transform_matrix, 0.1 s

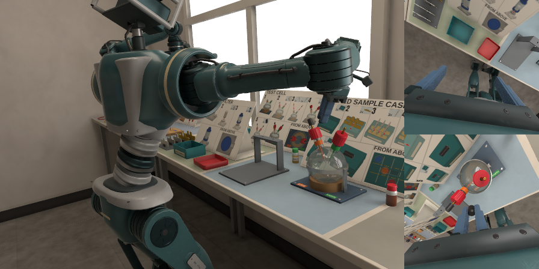R 428 -359 248, 5 35 -94, -65 -70 -30, 15. L 359 258 379, 0 0 -100, 7 -100 0, 110. Base. Camera -470 -842 448, 63 74 -23, 75 -66 -9
right matrix: 0.761 -0.646 0.054 0.428 -0.621 -0.703 0.346 -0.359 -0.186 -0.297 -0.937 0.248; gripper: 0.015
left matrix: 0.997 0.074 0.002 0.359 0.074 -0.997 0.004 0.258 0.002 -0.003 -1.000 0.379; gripper: 0.110
base: 0.000 0.000 0.000

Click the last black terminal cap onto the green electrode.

right matrix: 0.763 -0.644 0.060 0.436 -0.614 -0.692 0.380 -0.408 -0.203 -0.327 -0.923 0.265; gripper: 0.000
left matrix: 0.997 0.075 0.002 0.359 0.074 -0.997 0.004 0.258 0.003 -0.004 -1.000 0.379
